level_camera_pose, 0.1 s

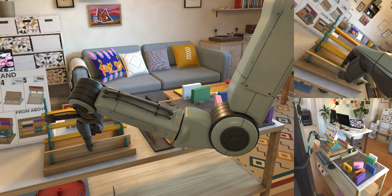R -203 397 659, -2 99 11, -23 -11 97, 7, tips 19 39 149, 21 77 150, 8 53 85, -13 49 77. Base. Camera 469, -1 35 94, 100 4 0
R449599415498599511477489597007t500500500i500500500m500500500r500500500 B500500500

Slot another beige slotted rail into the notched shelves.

R449594415498599511477489597006t500500499i500497500m500500502r500500502
